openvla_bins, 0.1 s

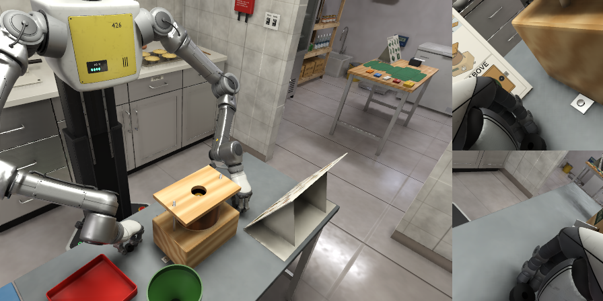R -331 327 977, -11 82 56, 47 -45 76, 27, tips 15 29 134, 26 72 136, 7 73 135, -11 46 60. L 44 231 1184, -10 83 55, -52 -52 68, 27, tips 15 -29 134, 25 -72 135, 6 -71 135, -11 -47 60. Base. Camera 865, 10 -83 -56

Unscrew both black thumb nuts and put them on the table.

128 126 127 128 128 128 67 128 128 128 128 129 128 128 128 128 128 128 128 128 126 127 128 128 128 68 128 129 128 128 127 128 128 128 128 128 128 128 128 128 128
